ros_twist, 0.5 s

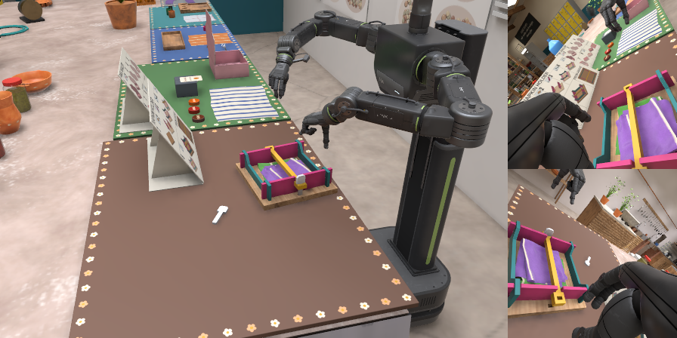R 471 -189 229, 9 14 -99, 56 81 17, 30, tips 12 18 105, 20 61 106, 6 61 106, -8 34 56, -17 33 50. L 472 189 230, 9 -14 -99, -57 81 -17, 59, tips 13 10 103, 13 -85 105, 6 -36 63, -9 -34 55, -18 -33 50. Base. Camera 887 1317 851, -17 -84 -52, -98 21 -2

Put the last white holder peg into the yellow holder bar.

right_twist: {linear: {x: -0.004, y: 0.000, z: 0.002}, angular: {x: 0.00, y: 0.00, z: 0.00}}
right_gripper: {position: 0.030}
right_thumb: {thumb_x: 0.000, thumb_y: 0.000, thumb_z: 0.000}
right_index: {index_x: 0.000, index_y: 0.000, index_z: 0.000}
right_middle: {middle_x: 0.000, middle_y: 0.000, middle_z: 0.000}
right_ring: {ring_x: 0.000, ring_y: 0.000, ring_z: 0.000}
right_little: {little_x: 0.000, little_y: 0.000, little_z: 0.000}
left_twist: {linear: {x: -0.004, y: 0.000, z: 0.002}, angular: {x: 0.00, y: 0.00, z: 0.00}}
left_gripper: {position: 0.059}
left_thumb: {thumb_x: 0.000, thumb_y: 0.000, thumb_z: 0.000}
left_index: {index_x: 0.000, index_y: 0.000, index_z: 0.000}
left_middle: {middle_x: 0.000, middle_y: 0.000, middle_z: 0.000}
left_ring: {ring_x: 0.000, ring_y: 0.000, ring_z: 0.000}
left_little: {little_x: 0.000, little_y: 0.000, little_z: 0.000}
cmd_vel: {linear: {x: 0.080, y: 0.000}, angular: {z: 0.004}}
